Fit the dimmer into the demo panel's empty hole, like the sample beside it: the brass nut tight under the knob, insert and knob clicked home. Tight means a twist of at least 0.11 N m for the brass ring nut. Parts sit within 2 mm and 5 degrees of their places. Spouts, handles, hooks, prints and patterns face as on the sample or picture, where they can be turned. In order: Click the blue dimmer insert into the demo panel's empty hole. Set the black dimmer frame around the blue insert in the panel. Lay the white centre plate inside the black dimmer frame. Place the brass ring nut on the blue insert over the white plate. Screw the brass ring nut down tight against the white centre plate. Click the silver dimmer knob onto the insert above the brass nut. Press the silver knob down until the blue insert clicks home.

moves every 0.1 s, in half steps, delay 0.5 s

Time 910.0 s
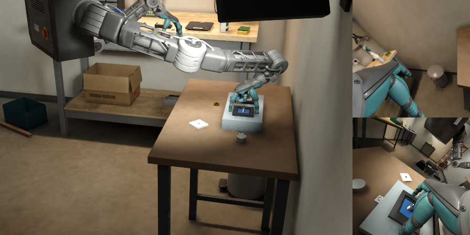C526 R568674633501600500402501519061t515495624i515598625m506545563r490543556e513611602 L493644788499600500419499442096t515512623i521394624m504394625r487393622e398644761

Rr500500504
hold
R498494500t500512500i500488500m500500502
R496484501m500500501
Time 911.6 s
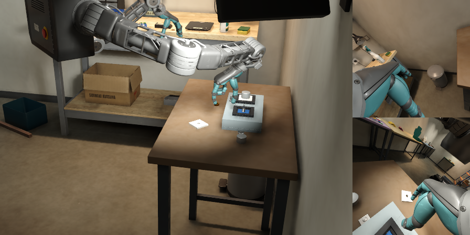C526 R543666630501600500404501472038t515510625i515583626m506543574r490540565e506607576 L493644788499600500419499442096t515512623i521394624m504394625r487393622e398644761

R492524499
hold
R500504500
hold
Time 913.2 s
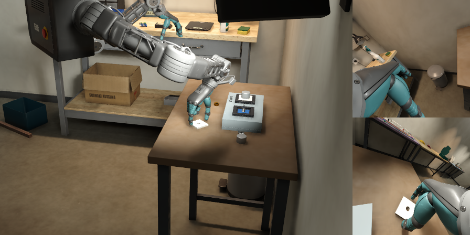C526 R525684627500600501420501441041t515509625i515585626m506543574r490540566e502610572 L493644788499600500419499442096t515512623i521394624m504394625r487393622e398644761

Rt500503500i500495500
Rt501508500i501491500m500500497r500500497
Rt501511499i501489499
Rt501510499i501490499m500500497r500500497
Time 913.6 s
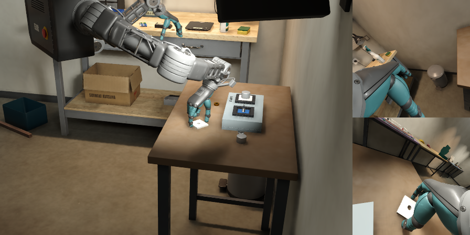C526 R525686627500600501419501441041t515509625i515585626m506543574r490540566e502611572 L493644787499600500419499442096t515512623i521394624m504394625r487393622e398644761

Rt500511499i500488499m500500497r500500497
Rt500509499i500491499m500500497
Rt500503500i500497500m500500497r500500497
R498502500m500500497r500501498
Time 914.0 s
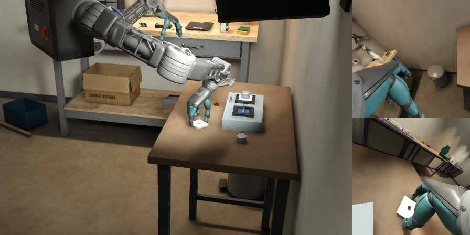C526 R525685627500600501419501441033t515513625i516580626m506544572r490540564e502611572 L493644787499600500419499442096t515512623i521394624m504394625r487393622e398644761

Rm500500499
Rr500501500
R500502500
hold
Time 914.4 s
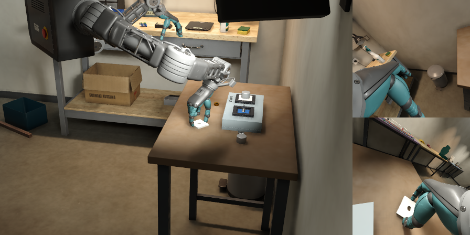C526 R525685627500600501419501441033t515514625i515579625m506544568r490540560e502611572 L493644787499600500419499442096t515512623i521394624m504394625r487393622e398644761

hold
R500500500m500500501r500500501
R500498500
R500494500
R500490500
R504484501
R508478501
R519468503500506500500
R529458504500512500500
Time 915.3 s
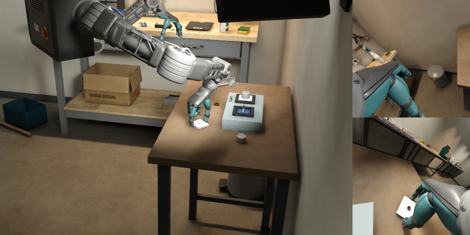C526 R525685627500600501419501441033t515513625i515579625m506544568r490542560e502611572 L492644788499600500419499442096t515512623i521394624m504394625r487393622e398644761

R548452507500526500500
R562452506500540500500
R570456509500548500500
R570462509500552500500
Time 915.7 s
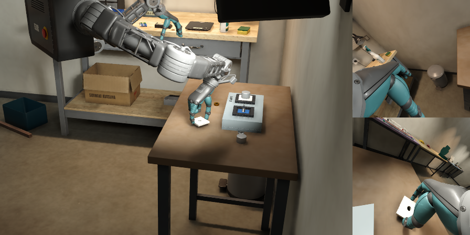C526 R526681627500600501419501442033t515513625i515579625m506544568r490542560e502609572 L492644788499600500419499442096t515512623i521394624m504394625r487393622e398644761

R571468511500554500500
R573472511500554500500
R579476510500552500500
R585480511500548498500
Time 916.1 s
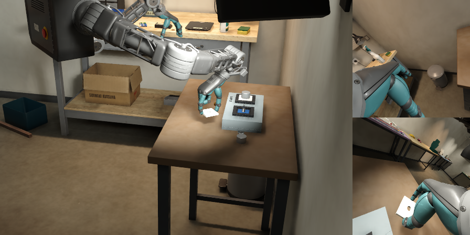C526 R538671628500600501407501463033t515513625i515579625m506544568r490542560e504608575 L493644787499600500419499442096t515512623i521394624m504394625r487393622e398644761

R581488511500534498500t499505500i500496500
R568494509500520498500
R548502507
R527508502
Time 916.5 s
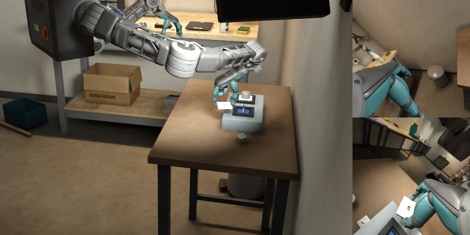C526 R553665631500600502400500501033t515513625i515579625m506544568r490542560e508609583 L492644787499600500419499442096t515512623i521394624m504394625r487393622e398644761

R512508500t501505499i500495499
R504504499t501504499i500496499
Rt501504500i500495500m500500506r500499506
Rt500503501
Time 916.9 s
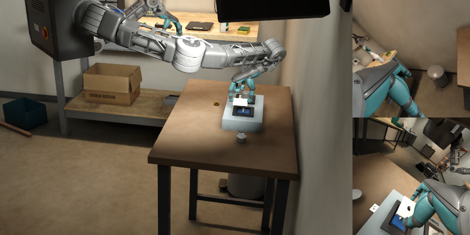C526 R567663633500600502402500518030t514516625i515578626m506544568r490542560e512608596 L493644788499600500419499442096t515512623i521394624m504394625r487393622e398644761

Rt500503501i500497501
R500500500t500504500i500496500
Rt500506500i500495500
Rt500506500i500494500
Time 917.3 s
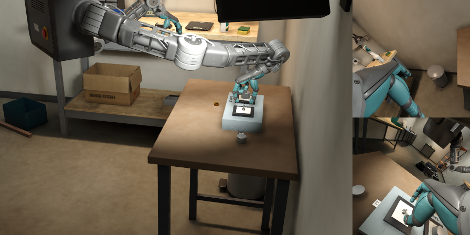C526 R568664633501600502402500518022t515521624i515572625m506543569r490541562e513608598 L493644788499600500419499442096t515512623i521394624m504394625r487393622e398644761

Rt500505500i500495500
Rt500505500i500495500
Rt500505500i500494500
Rt500505500i500494500
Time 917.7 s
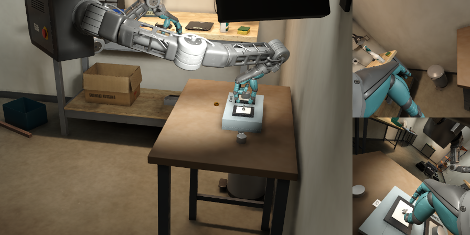C526 R568664633501600502402500518015t515526625i515568625m506543574r490541566e513608598 L493644788499600500419499442096t515512623i521394624m504394625r487393622e398644761

Rt500505500i501494500
Rt500506500i501494500
Rt500506500i501494500
hold
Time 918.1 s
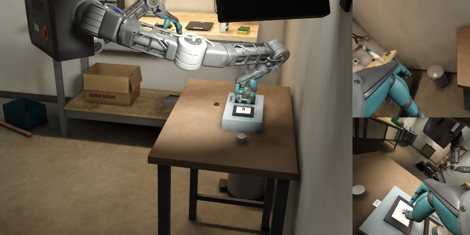C526 R568664633501600502402500518006t515532625i515562626m506544574r490541566e513608598 L493644787499600500419499442096t515512623i521394624m504394625r487393622e398644761

Rt499496501i499506501
Rt499479503i498524503
Rt500468502i498538501
Rt501463499i499546496
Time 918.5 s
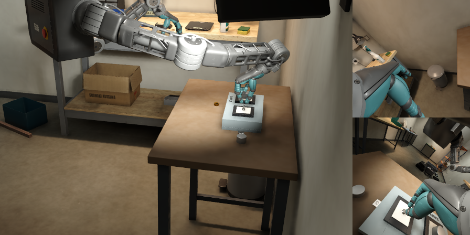C526 R568664633501600502402500517000t515539625i516555626m506544574r490541566e513608598 L493644788499600500419499442096t515512623i521394624m504394625r487393622e398644761

Rt501469496
Rt500478496
Rt500488497
hold
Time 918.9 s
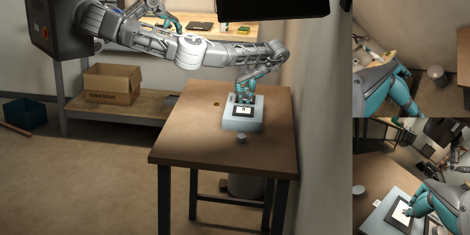C526 R568664633501600502402500517022t514522628i515574629m506544574r490541566e513608598 L493644788499600500419499442096t515512623i521394624m504394625r487393622e398644761

hold
hold
R498490502t500506501i500493500
R496478511t500511501i500488500
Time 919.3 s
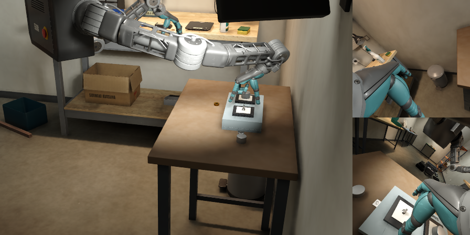C526 R568664633501600502402500517068t515490624i515602625m506544574r490541566e513608598 L493644788499600500419499442096t515512623i521394624m504394625r487393622e398644761

R487462530500496500500t500514500e501484492
R474456553500492500500t500512496i500489489e503480493
R463456573500484500500t500511490i501488482e509478507
R457464586500474500500t500513484i501490485e509476521
R453472597500464502500t501511486i502490492e513474543
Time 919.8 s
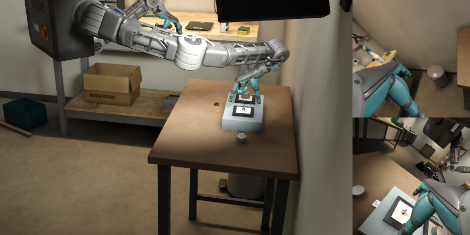C526 R568662633501600502402500517060t515494624i515594626m506544574r490541566e513607598 L492644787499600500419499442096t515512623i521394624m504394625r487393622e398644761

R451484597498456502500t501512491i501496498e513474557
R451504597498452500500t500503497i501494499e511484567
R452524593500450500500t500505499i500497500e505496570
R458550582500450502500e502498577
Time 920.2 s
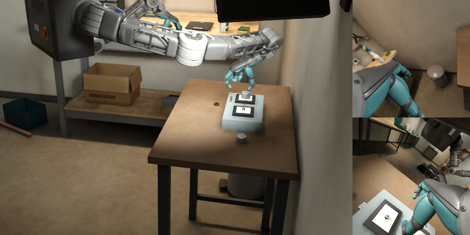C526 R561654647501600502400501506035t516511615i516578609m506544574r490541566e514603599 L492644787499600500419499442096t515512623i521394624m504394625r487393622e398644761

R466572566500452502500e498508575
R477592544500460500500t500499500i500498500r500500499
R484602527500468500500i500498499m500500498r500500498
R492598513500478500500t500497500i500499500m500500501r500499500
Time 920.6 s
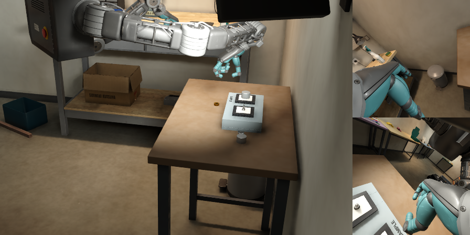C526 R551654666500600501403501474023t516520606i517571607m506544574r490541566e516600611 L493644787499600500419499442096t515512623i521394624m504394625r487393622e398644761

R497586507500486498500t501502500i500501500m500500501r500500501
R500564502500494498500r500500501
R500542498
R502518500t500501500
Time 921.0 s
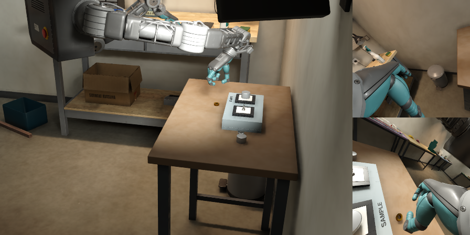C526 R545672676499600500415500447020t516521606i517569607m506544574r490541565e514604625 L493644788499600500419499442096t515512623i521394624m504394625r487393622e398644761

hold
hold
hold
R500500500
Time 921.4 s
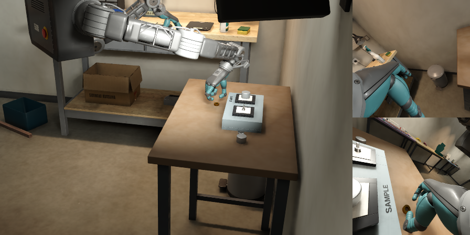C526 R545685677500600500418500442019t517523606i517570607m506544574r490540566e512610630 L492644788499600500419499442096t515512623i521394624m504394625r487393622e398644761

R500504500
R502508500502500500500
R502510500
R502510500
R502510502
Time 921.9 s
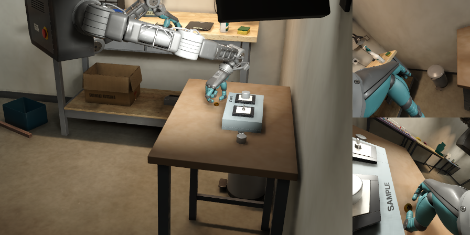C526 R545686677500600500418500442019t517524606i517570607m506544574r490540566e511611631 L493644787499600500419499442096t515512623i521394624m504394625r487393622e398644761

R500510502
R500510500
R500510498
R500510500
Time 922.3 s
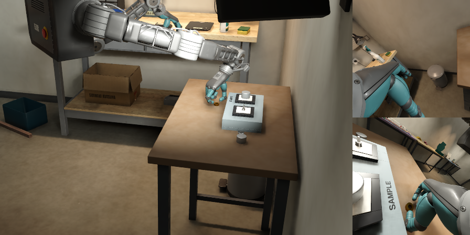C526 R546688677500600501418501442019t517523606i517570607m506544574r490540566e511612631 L493644787499600500419499442096t515512623i521394624m504394625r487393622e398644761

R500510500
R500500500
hold
hold
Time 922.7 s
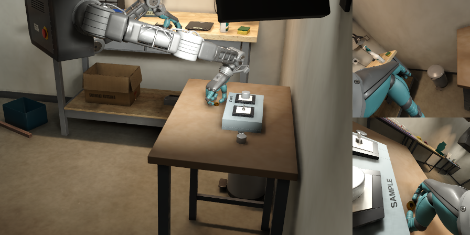C526 R546690677500600501418501442019t517523606i517570607m506544574r490540566e510613632 L493644787499600500419499442096t515512623i521394624m504394625r487393622e398644761

hold
Ri500501501
hold
Rt500502500i500498501
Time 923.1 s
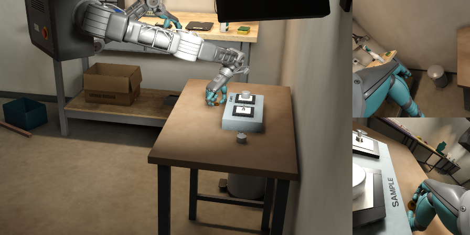C526 R546690677500600501418501442018t517524606i517570607m506544574r490540566e510613632 L493644787499600500419499442096t515512623i521394624m504394625r487393622e398644761

Rt500505500i500495500
hold
R500502502i500495500
Ri500495500
Rt500501500
Rt500498500i500500501
Rt500501499i500499499m500500499r500500499
Rt500502499i500498499m500500497r500500497
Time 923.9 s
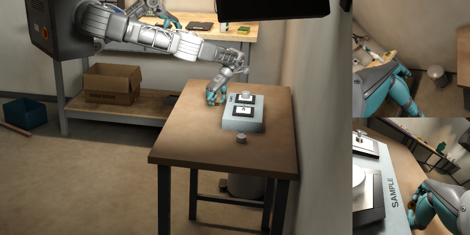C526 R546690677500600501418501442012t517528606i517566607m506544574r490540566e510613633 L493644787499600500419499442096t515512623i521394624m504394625r487393622e398644761

R498498500
R500492500t501503499i501496499m500500497r500500497
R500486500i501495499m500500497r500500497
R500484500m500500497
R500478500m500500497r500500497
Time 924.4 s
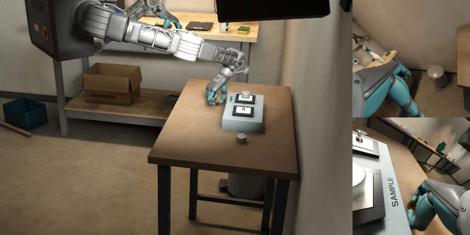C526 R546690678500600501418501442011t517528606i518564607m506543574r490540565e510613633 L493644788499600500419499442096t515512623i521394624m504394625r487393622e398644761

R500470500t499502499m500500497
R502452498500504500500m500500497r500501498
R503434495500506500500
R508414489500512500500m500501498r500501499
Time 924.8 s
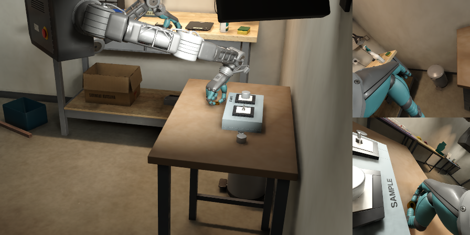C526 R546689678500600501418501442009t518530606i518563608m506544570r490540561e511612631 L493644788499600500419499442096t515512623i521394624m504394625r487393622e398644761

R511402480500518500500e517454457
R519404465500524500500e519444452
R526420449500528500500e514452447
R535446430498530502500e505470442
